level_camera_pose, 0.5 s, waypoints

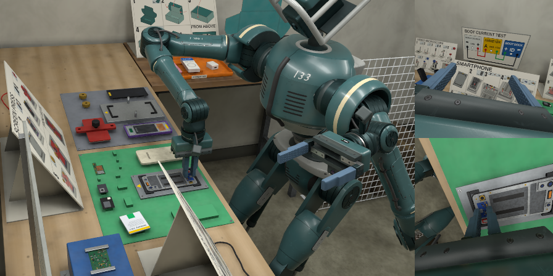R 27 834 1182, 0 100 0, -93 0 -37, 13. L 234 506 756, -83 11 -55, -53 13 83, 110. Base. Camera 862, 5 51 86, 100 -10 0
R507708545500600500407500463013 L559626439417511445447513583110 B500500500

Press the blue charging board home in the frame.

R507711546 L559627439
